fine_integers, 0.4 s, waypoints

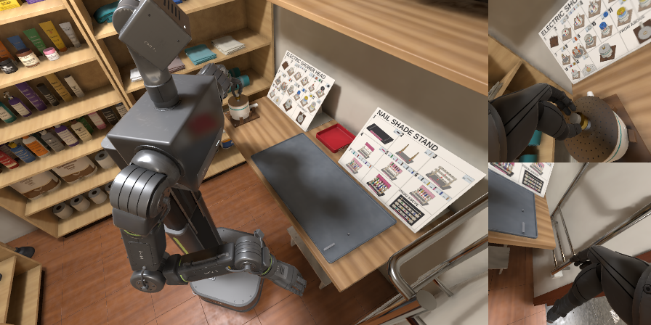R 380 -199 138, 0 0 -100, 100 0 0, 81, tips 13 -10 103, 18 89 104, 3 90 105, -11 90 102, -24 88 86. L -46 693 164, 0 0 -100, -46 -89 0, 22, tips 12 -22 105, 20 -56 105, 6 -57 106, -8 -33 52, -18 -33 47. Base. Camera 399 -407 925, -26 60 -75, 96 27 -11
37975,-19893,13810,22194,22208,16,8060,1259,-1040,10328,1774,8900,10427,332,8963,10528,-1053,8992,10217,-2366,8786,8575,-4591,69312,16421,30503,-7452,-74,2235,1217,-2163,10470,2009,-5624,10533,581,-5692,10551,-808,-3326,5187,-1838,-3284,4709,0,0,0

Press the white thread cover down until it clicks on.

37980,-19874,13814,22203,22217,35,8060,1252,-1034,10329,1776,8898,10428,330,8961,10529,-1056,8989,10218,-2368,8783,8577,-4476,67171,19299,30514,-7452,-80,3879,1216,-1143,10470,2009,-6696,10533,481,-6715,10551,-807,-3322,5358,-1741,-3287,4854,-1,11,1
